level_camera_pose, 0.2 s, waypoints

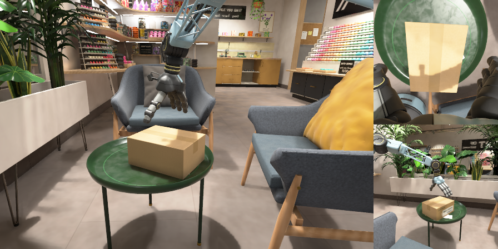R -84 223 872, -16 98 9, 46 0 89, 152, tips 0 -119 156, 30 118 160, 0 118 160, -30 118 160. Camera 815, 1 28 96, 100 -2 0
R479556468484598509546500589152t500500500i500500500m500500500r500500500

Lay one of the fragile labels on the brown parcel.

R481572466484598509547500588152t500499500
